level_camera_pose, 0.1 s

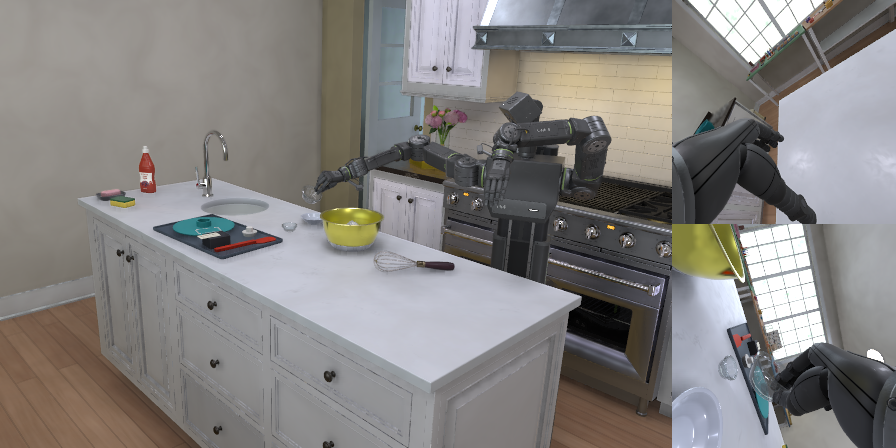R -61 572 2332, -72 69 -3, -44 -50 -75, 0, tips 11 33 104, 20 42 106, 6 45 105, -8 36 47, -18 35 43. L 475 436 1724, 0 100 0, 41 0 91, 81, tips 13 10 103, 18 -89 104, 3 -90 105, -11 -90 102, -24 -88 86. Base. Camera 711, 1 29 96, 100 -2 0
R485643833428569497456450425000t500500500i500500500m500500500r500500500l500500500 L619609681500600500541500591081t500500500i500500500m500500500r500500500l500500500 B500500500

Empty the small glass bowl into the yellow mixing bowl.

R477649849437578496436446445000t505529484i496488494m498483489
